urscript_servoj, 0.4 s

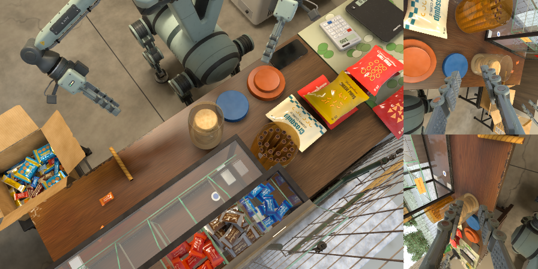R joints 154 8 97 107 64 93 -10, 367 -514 213, 62 34 -71, -78 15 -61, 30. L joints 131 36 -101 108 118 -54 101, 512 -49 244, 32 -57 -76, 37 -67 65, 40. Torso joints 227. Camera 832 -517 1050, -27 18 -94, 59 81 -1
servoj([2.6859, 0.1345, 1.6930, 1.8617, 1.1186, 1.6275, -0.1791]) # right
rq_move(189) # right
servoj([2.2893, 0.6197, -1.7563, 1.8774, 2.0655, -0.9408, 1.7685]) # left
rq_move(168) # left
set_torso([0.227])

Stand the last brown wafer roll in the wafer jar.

servoj([2.6595, 0.2125, 1.6436, 1.8827, 1.1687, 1.5924, 0.0102]) # right
servoj([2.2899, 0.6192, -1.7560, 1.8765, 2.0661, -0.9420, 1.7684]) # left
